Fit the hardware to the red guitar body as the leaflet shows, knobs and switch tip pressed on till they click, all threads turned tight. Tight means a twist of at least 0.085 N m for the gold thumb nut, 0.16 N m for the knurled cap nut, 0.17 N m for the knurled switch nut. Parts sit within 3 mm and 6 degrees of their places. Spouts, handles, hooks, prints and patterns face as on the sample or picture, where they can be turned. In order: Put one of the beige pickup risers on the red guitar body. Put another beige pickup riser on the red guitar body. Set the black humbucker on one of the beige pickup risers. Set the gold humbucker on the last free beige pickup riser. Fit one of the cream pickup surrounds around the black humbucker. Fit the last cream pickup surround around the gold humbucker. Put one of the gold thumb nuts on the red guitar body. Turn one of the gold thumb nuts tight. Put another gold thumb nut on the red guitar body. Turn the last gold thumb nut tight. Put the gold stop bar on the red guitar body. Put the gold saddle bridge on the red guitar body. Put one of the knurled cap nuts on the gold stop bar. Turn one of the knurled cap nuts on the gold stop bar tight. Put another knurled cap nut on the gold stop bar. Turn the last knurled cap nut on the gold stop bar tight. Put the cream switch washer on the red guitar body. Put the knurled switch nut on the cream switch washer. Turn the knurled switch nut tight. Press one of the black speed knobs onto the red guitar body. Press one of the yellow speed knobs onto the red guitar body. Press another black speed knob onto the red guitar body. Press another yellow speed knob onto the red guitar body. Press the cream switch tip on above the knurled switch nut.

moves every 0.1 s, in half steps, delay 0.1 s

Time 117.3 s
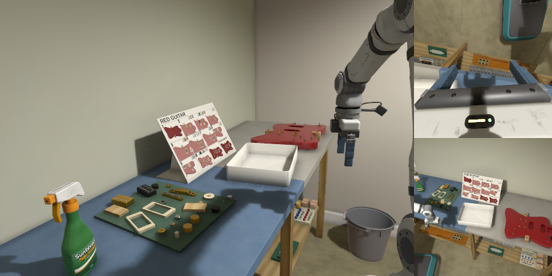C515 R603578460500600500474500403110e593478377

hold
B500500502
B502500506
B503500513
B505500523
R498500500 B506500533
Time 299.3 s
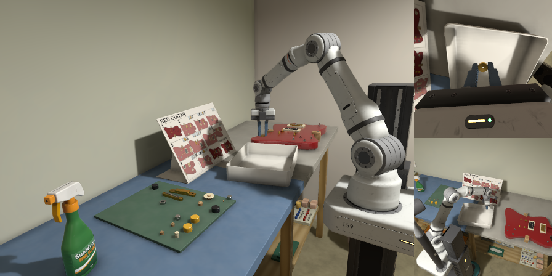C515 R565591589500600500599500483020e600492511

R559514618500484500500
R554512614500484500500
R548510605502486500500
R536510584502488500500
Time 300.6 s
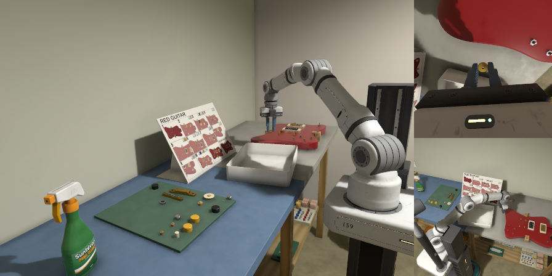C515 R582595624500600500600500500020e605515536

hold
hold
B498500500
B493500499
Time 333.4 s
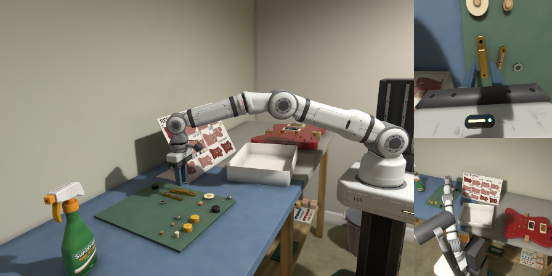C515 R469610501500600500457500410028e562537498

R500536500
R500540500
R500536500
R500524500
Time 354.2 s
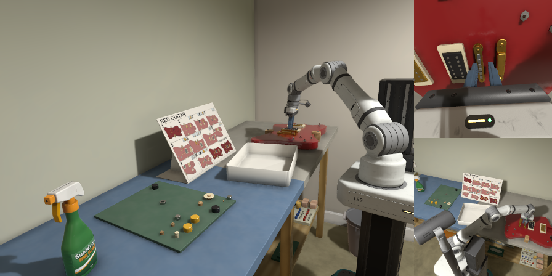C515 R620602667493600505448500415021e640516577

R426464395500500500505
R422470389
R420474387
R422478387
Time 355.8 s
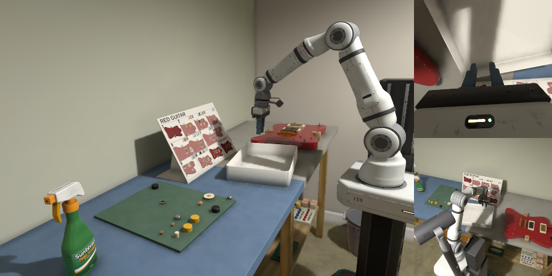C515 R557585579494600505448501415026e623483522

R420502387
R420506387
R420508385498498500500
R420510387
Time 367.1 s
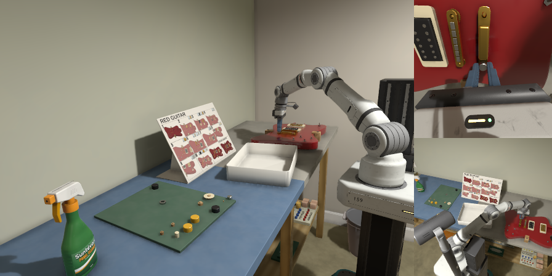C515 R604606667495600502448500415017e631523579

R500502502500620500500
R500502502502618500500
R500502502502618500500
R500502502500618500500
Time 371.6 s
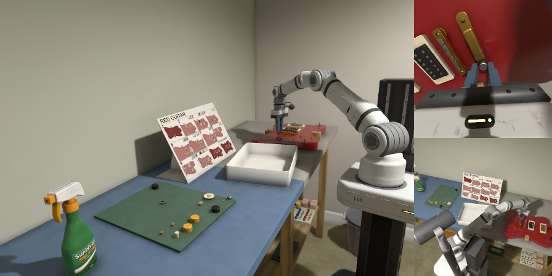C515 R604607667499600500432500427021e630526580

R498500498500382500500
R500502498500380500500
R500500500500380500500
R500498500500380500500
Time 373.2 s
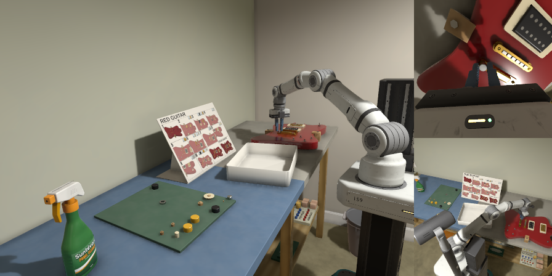C515 R604606667500600500599500510017e629526580

R500500500500590500500
R500500500500614500500
R500500500500618500500
R498500500500620500500
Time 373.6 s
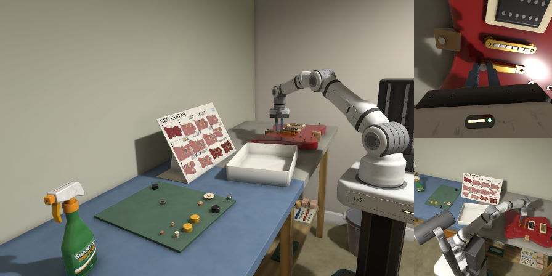C515 R604606667500600500591500460017e629526580

R498500500500620500500
R498500500500620500500
R498500500500620500500
R498500500500620500500
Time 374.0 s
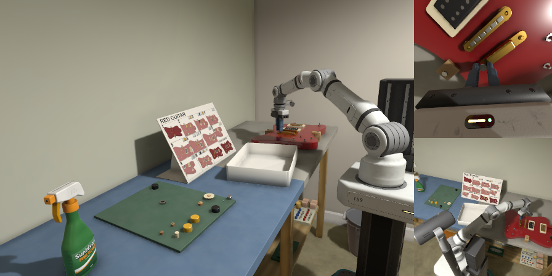C515 R604607667500600500531500405017e630526580

R498500502500618500500
R498500502500618500500
R498500502500620500500
R498500502500620500500
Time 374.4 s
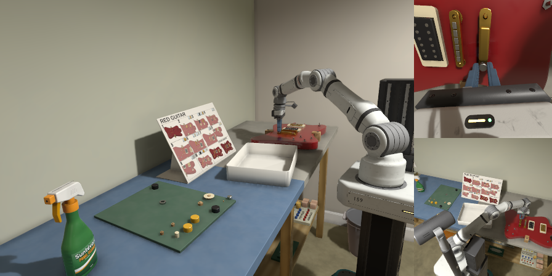C515 R604607667500600500450500413017e630526580

R498500502502620500500
R498500504502620500500
R498500504502620500500
R500500504500620500500
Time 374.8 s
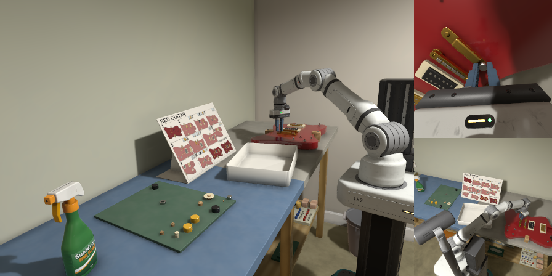C515 R604607667500600500402500480017e629526580

R500500504502620500500
R500500504502620500500
R500500504502618500500
R500500504500618500500
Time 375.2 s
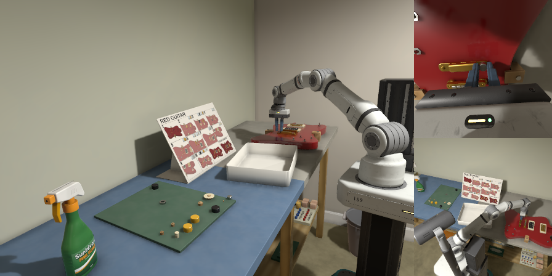C515 R604607667500600500420500560017e629526580

R502500504500620500500
R502500502500620500500
R502500502500620498500
R502500502500620498500
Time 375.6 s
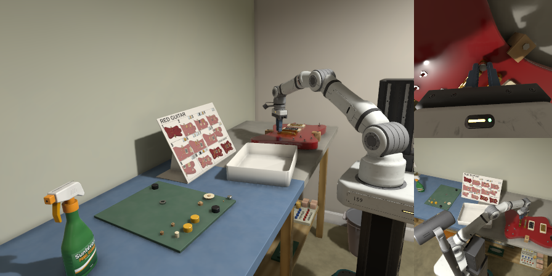C515 R604607667500600500491500600017e629526580

R502500502500620498500
R502500500500620500500
R502500500502612500500
R502500500500572500500
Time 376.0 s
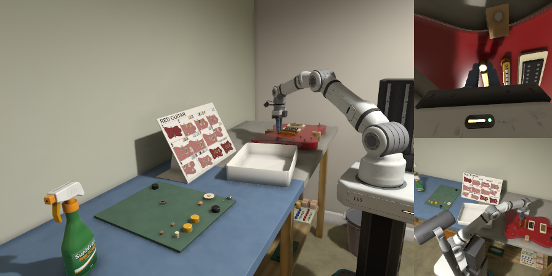C515 R604607667500600499568501573017e629526580

R502500500500530498500
hold
hold
R500500500500500500510
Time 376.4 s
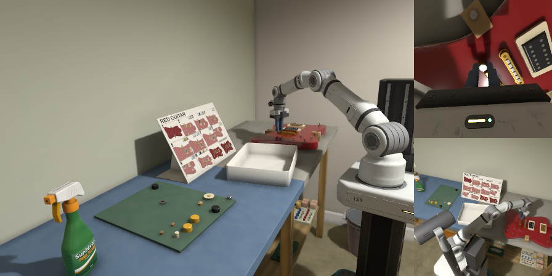C515 R604607667500600500588501547017e629526580

R500500500500500500504
hold
hold
hold
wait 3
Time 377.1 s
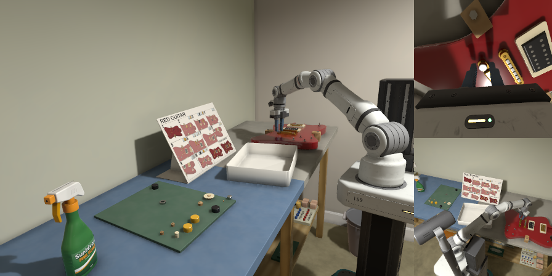C515 R604607667500600500588500547024e629526580

R500498498500492500500
R500498498500452500500
R500498500500410500500
R500498500500386500500
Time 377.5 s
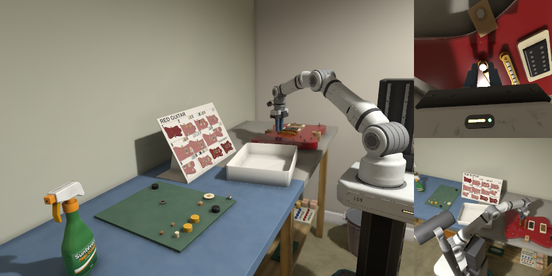C515 R604607667500600500576500565021e629526580

R500500500500382500500
R500500500500380500500
R500500500500380500500
R500500500500380500500
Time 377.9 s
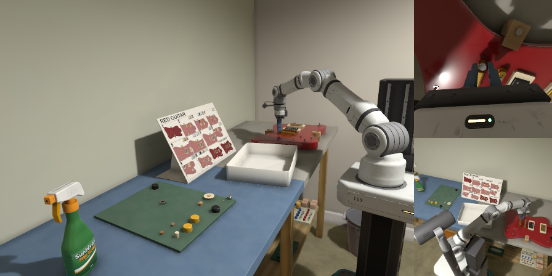C515 R604607667500600500503500600021e629526580

R500498498500382500500
R500498500500382500500
R500500500500380500500
R500500500500380500500
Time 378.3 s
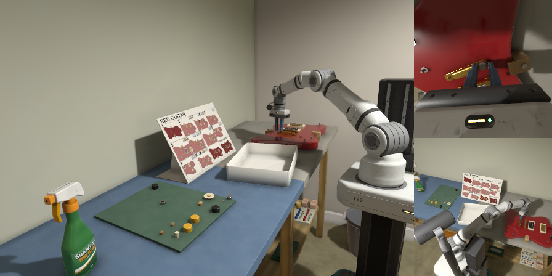C515 R604606667500600500428500569021e629526580

R500500500500380500500
R500498500500380500500
R500500500500382500500
R500500500500382500500
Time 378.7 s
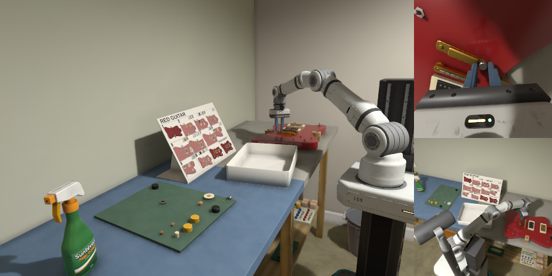C515 R604606667500600500400500492021e629526580

R500500498500380500500
R500500500500380500500
R500498500500380500500
R500498500500382500500
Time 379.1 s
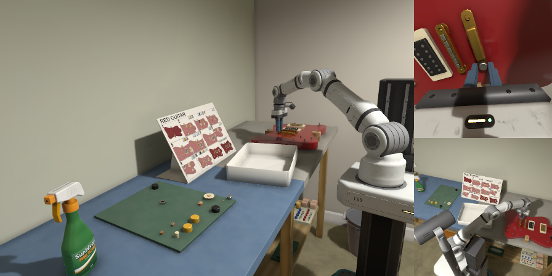C515 R604607667500600500439500421021e629526580

R500500498500382500500
R500500500500380500500
R500500500500380500500
R500500500500380500500
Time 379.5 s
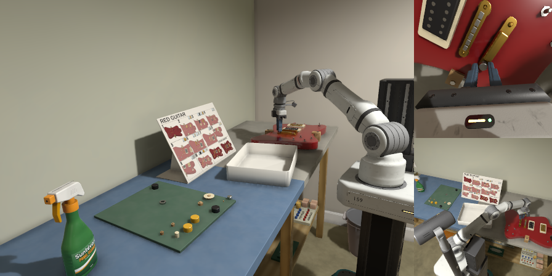C515 R604606667500600500518500402021e629526580

R500500498500382500500
R498500500502382500500
R498500500502380500500
R500498500500380500500
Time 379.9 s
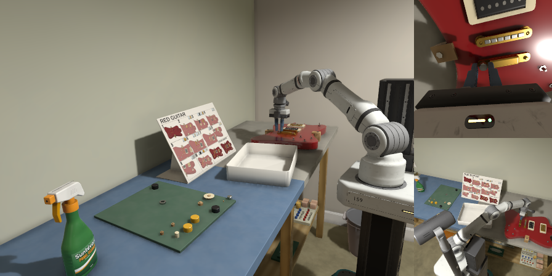C515 R604607667500600500585500447021e629526580

R500498500500388500500
R500500500500428500500
R500500498500470500492
hold
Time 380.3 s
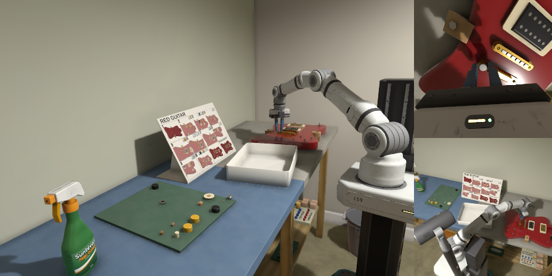C515 R604606667500600500600500508021e629526580

hold
hold
hold
hold
R500500500500508500496
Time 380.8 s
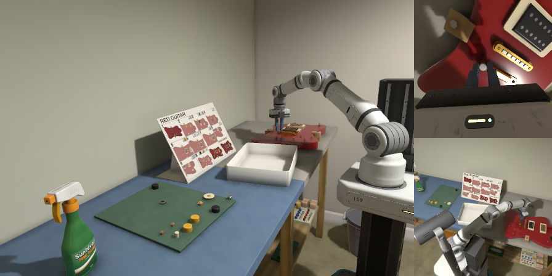C515 R604606667500600500600500509016e629526580

R500500500500546500500
R500500500500590500500
R500500500500614500500
R500500500500618500500
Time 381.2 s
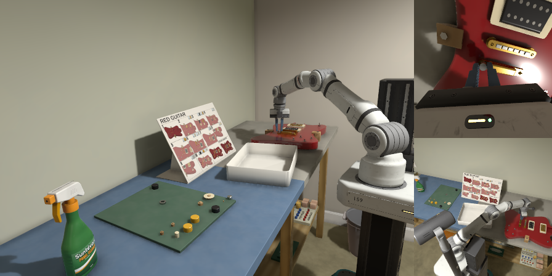C515 R604606667500600500595500468016e629526580

R500500500500620500500
R500500500500620500500
R498500500500620500500
R498500500500620500500
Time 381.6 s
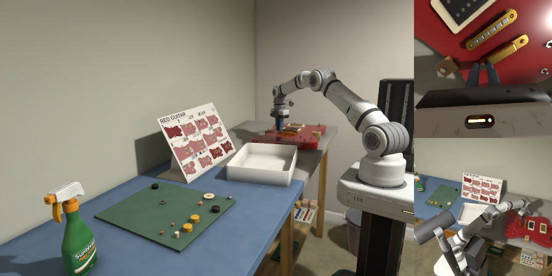C515 R604607667500600500540500408016e629526580

R498500500500620500500
R498500502500620500500
R498500502500618500500
R498500502500618500500
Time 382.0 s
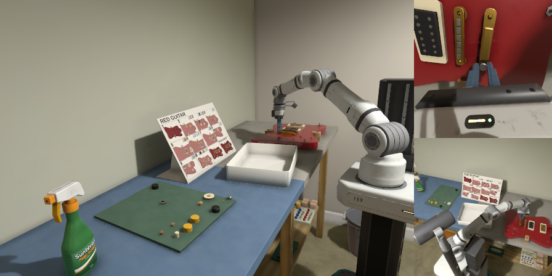C515 R604607667500600500458500409016e629526580

R498500502502620500500
R498500502502620500500
R498500502502620500500
R500500502500620500500
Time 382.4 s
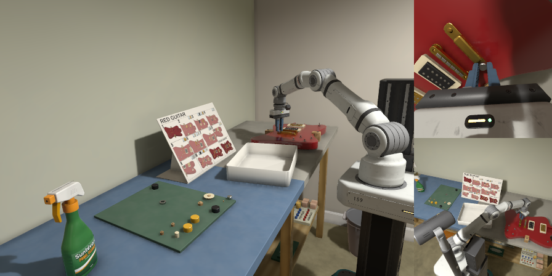C515 R604607667500600500405500470016e629526580

R500500502500620500500
R500500502502620500500
R500500502502620500500
R500500502502618500500
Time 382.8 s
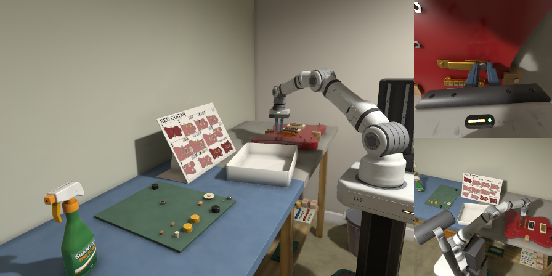C515 R604607667500600500414500552016e629526580

R500500502500618500500
R500500502500620500500
R500500502500620500500
R500500502500620500500
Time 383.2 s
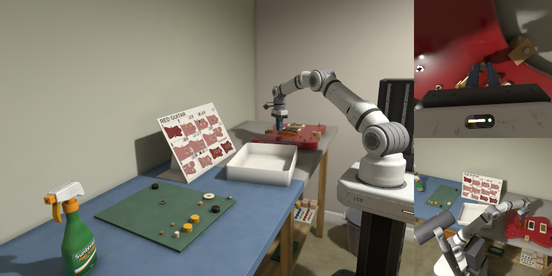C515 R604607667500600500481500598016e629526580

R500500502500620500500
R500500502500614500500
R500500502500588500500
R500500502500560500500
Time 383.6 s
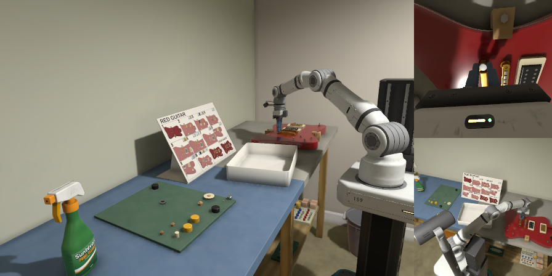C515 R604607667500600500558500582016e629526580

R500500500500544500500
R500500500500540500500
R500500500500540500500
R500500500500536500500
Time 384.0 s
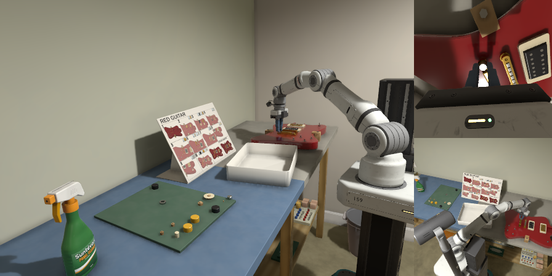C515 R604607667500600500581500559016e629526580

R500500500500524500500
hold
hold
hold
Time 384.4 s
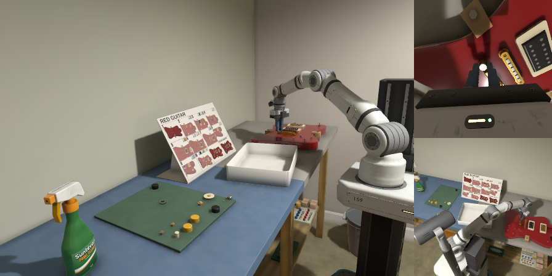C515 R604607667500600500588500547016e629526580

R500500500500500500510
R500500500500500500505
hold
hold
hold
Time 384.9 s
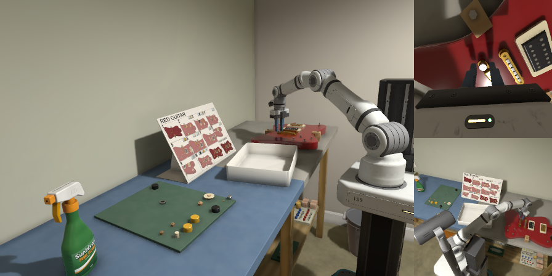C515 R604607667500600500588500547026e629526580

hold
R500498500500474500500
R500498500500430500500
R500498500500394500500
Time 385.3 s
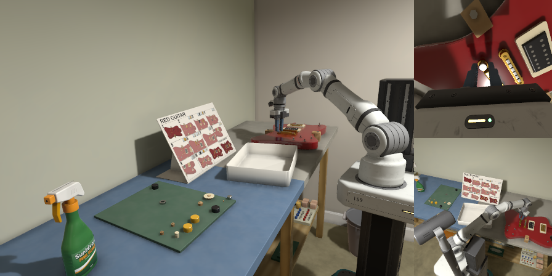C515 R604607667500600500586500552021e629526580

R500500500500382500500
R500500500500380500500
R500500500500380500500
R500498500500380500500
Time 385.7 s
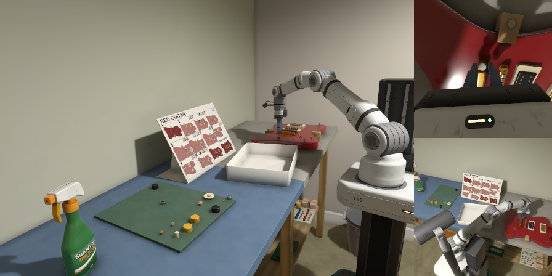C515 R604607667500600500525500597021e629526580

R500498498500382500500
R500500498500382500500
R500500500500380500500
R500500500500380500500
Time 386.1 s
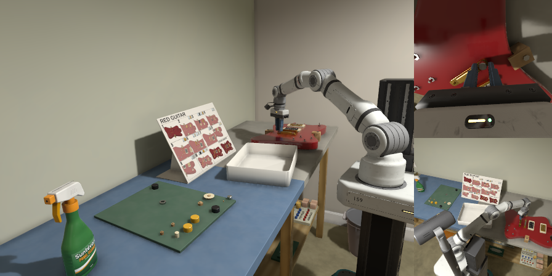C515 R604606667500600500444500583021e629526580

R500500500500380500500
R500500500500380500500
R500498500500380500500
R500498500500382500500
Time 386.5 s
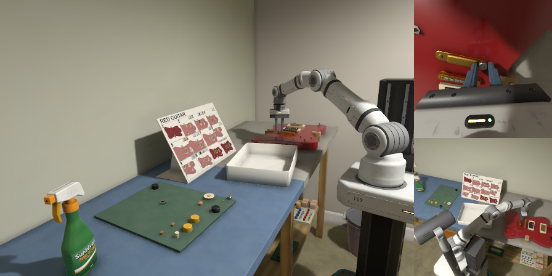C515 R604607667500600500401500514021e629526580

R500498500500382500500
R500500500500380500500
R500500500500380500500
R500500498500380500500
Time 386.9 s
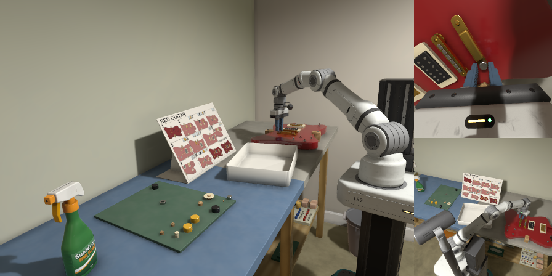C515 R604606667500600500424500435021e629526580

R500500500500380500500
R498500500500380500500
R500500500500382500500
R500500498500382500500
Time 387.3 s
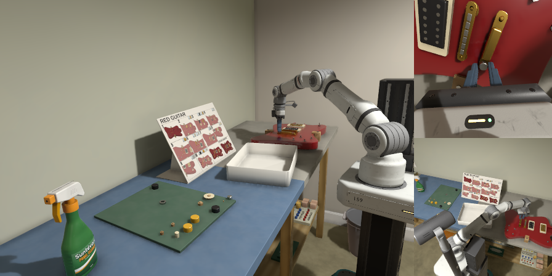C515 R604606667500600500497500400021e629526580

R500500498500380500500
R500498500500380500500
R500500500500380500500
R500500500500380500500
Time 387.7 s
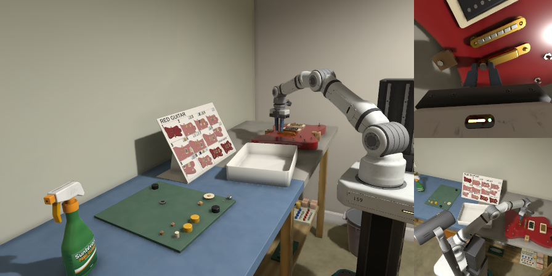C515 R604606667500600500573500431021e629526580

R500500500500380500500
R500498500500406500500
R500500500500452500500
R500500500500486500491
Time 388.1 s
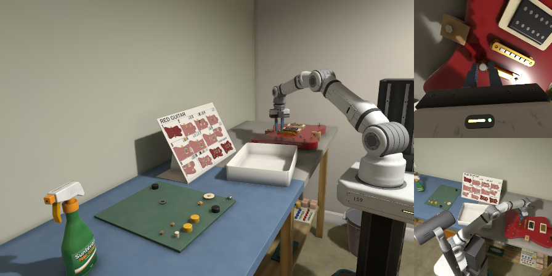C515 R604606667500600499600500503021e629526580

hold
hold
hold
hold
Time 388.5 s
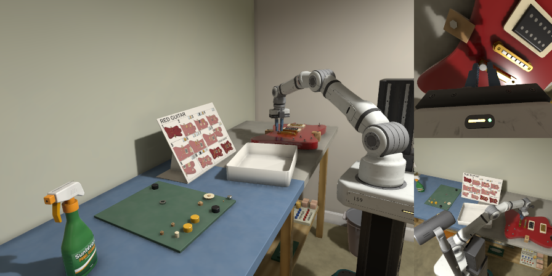C515 R604607667500600499600500509017e629527580

hold
R500500498500526500500
R500500498502570500500
R500500498500604500500
R500500500500618500500
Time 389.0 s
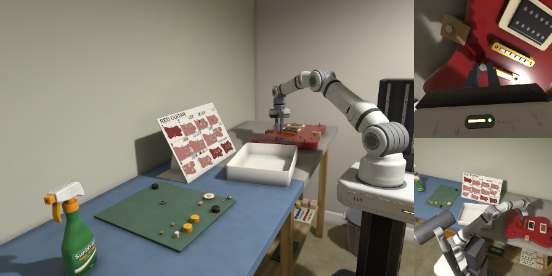C515 R604607667500600500599500488017e629526580

R500498502500602500500
R500500500500466500500
hold
hold
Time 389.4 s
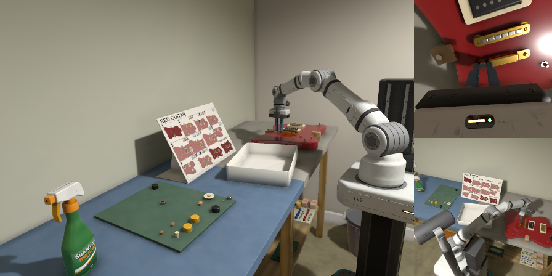C515 R604607667500600499582500443017e629526580

hold
hold
R498500496500500500510
R498500496500500500506
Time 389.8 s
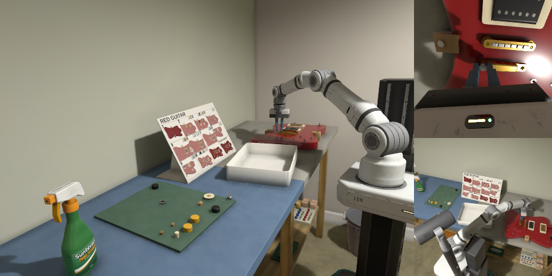C515 R604607667500600500593500463016e629526580

hold
hold
hold
hold
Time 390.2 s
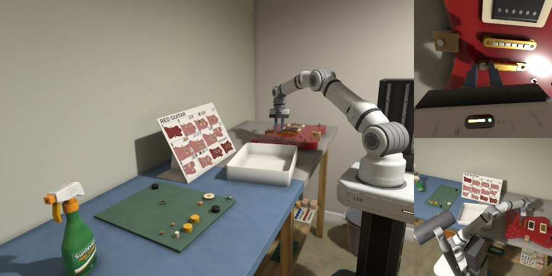C515 R604607667500600500593500463022e629526580

R500500500500516500500
R498500498500558500500
R498500496500596500500
R494498496500614500500
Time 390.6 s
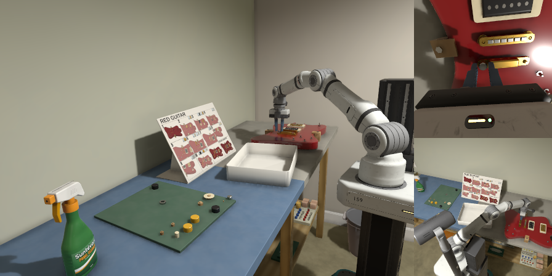C515 R604607667500600500580500440022e629526580

R494498498500616500500
R492500503500618500500
R494502502500600500500
R496506500500558500500
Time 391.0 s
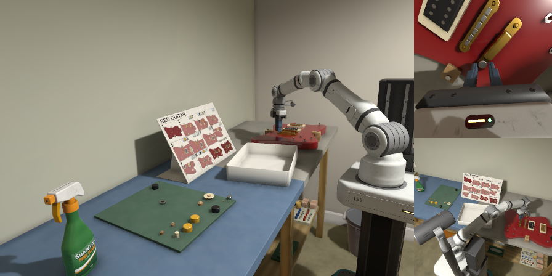C515 R603607667500600500512500401022e629526580

R498510500
hold
R500502500500500500486
hold
